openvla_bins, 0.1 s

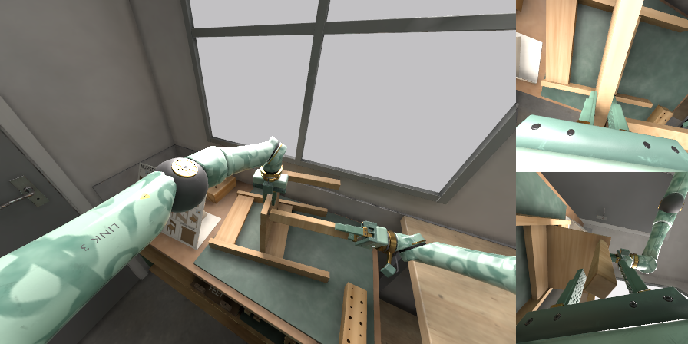R 249 184 549, -96 -17 23, -12 -50 -86, 62. L 43 107 639, 0 79 61, 96 17 -23, 20. Base. Head 3 36. Camera 736, 0 -81 -59

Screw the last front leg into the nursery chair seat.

128 128 129 169 135 118 143 128 128 128 128 128 128 0 128 128 128 128 128
